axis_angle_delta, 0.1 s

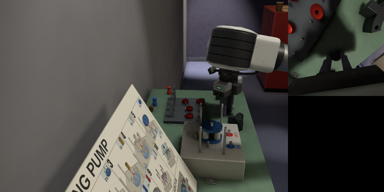R 545 -258 866, 0 0 -100, -60 -80 0, 28. Base. Camera 645 715 1348, 19 -90 -40, -98 -18 -5

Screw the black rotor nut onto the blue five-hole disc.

position: 0.0 0.1 0.8; rotation: 0.00 0.00 1.00 1.0; gripper: 0.0
base: 0.0 0.0 0.0
